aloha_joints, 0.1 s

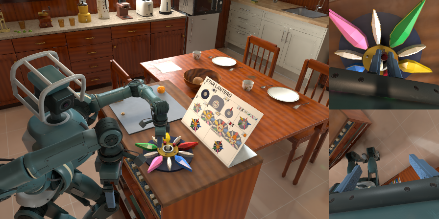R joints 2 133 25 97 -42 105 -157, 330 -349 280, 0 0 -100, 0 -100 0, 110. L joints 99 30 -84 96 -80 99 73, 453 99 68, -1 -1 -100, -8 100 0, 15. Torso joints 252. Base. Camera 470 -877 911, 0 83 -55, 100 1 2
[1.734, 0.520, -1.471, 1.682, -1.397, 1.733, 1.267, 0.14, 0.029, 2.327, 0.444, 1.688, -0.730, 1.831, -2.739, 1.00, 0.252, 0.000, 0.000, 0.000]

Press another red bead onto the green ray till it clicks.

[1.710, 0.525, -1.484, 1.696, -1.419, 1.710, 1.271, 0.00, 0.030, 2.326, 0.444, 1.689, -0.730, 1.831, -2.739, 1.00, 0.252, 0.000, 0.000, 0.000]
